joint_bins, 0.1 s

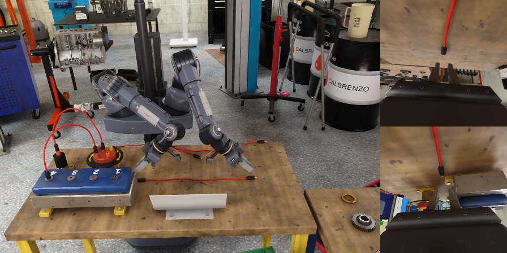R joints -29 85 20 43 -65 106 -36, 539 18 78, -1 -69 -72, 100 -2 1, 24. L joints -10 58 -39 80 -44 46 -67, 541 463 65, -3 68 -73, -100 -3 1, 20. Torso joints 534. Base. Camera 1620 276 865, -87 -3 -49, -1 100 -5

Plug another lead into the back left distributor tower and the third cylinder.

127 132 127 124 128 128 126 56 129 130 128 127 128 128 130 47 128 128 128 128
